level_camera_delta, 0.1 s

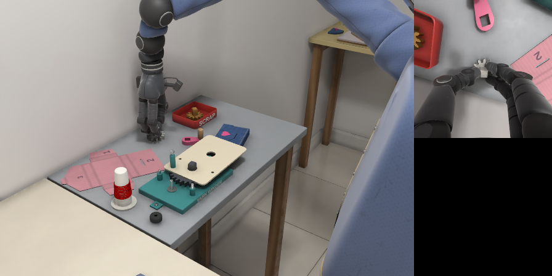R -147 618 1165, 0 100 1, -33 1 -94, 9, tips 0 -16 177, 15 16 178, -15 16 178. Camera 653, 0 49 87, 100 -1 0

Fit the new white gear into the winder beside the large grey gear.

R500500500500500500491t500509496i500493497m500494497
